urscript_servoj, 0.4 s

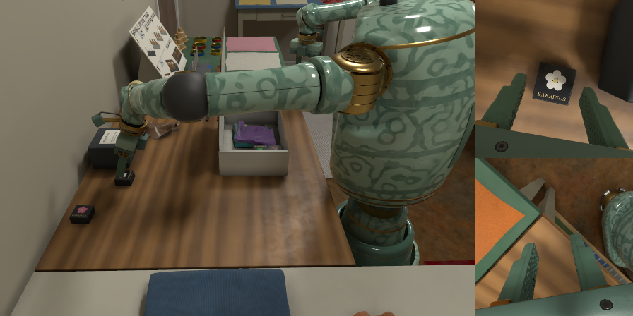R joints 94 76 -91 119 116 -102 -15, 418 -368 113, 0 -1 -100, -100 1 0, 35. L joints 103 47 -117 78 96 -68 88, 626 384 57, 29 17 -94, 51 -86 -1, 57. Torso joints 267. Base. Camera -73 919 648, 43 -70 -57, -85 -52 0
servoj([1.6399, 1.3345, -1.5907, 2.0729, 2.0251, -1.7749, -0.2614]) # right
rq_move(174) # right
servoj([1.8058, 0.8173, -2.0345, 1.3590, 1.6787, -1.1928, 1.5288]) # left
rq_move(123) # left
set_torso([0.267])
set_base([0.000, 0.000, 0.0000])

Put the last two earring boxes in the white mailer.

servoj([1.7283, 0.7832, -2.0267, 1.2885, 1.6282, -1.1177, 1.4969]) # left
set_base([0.000, 0.000, -0.0003])
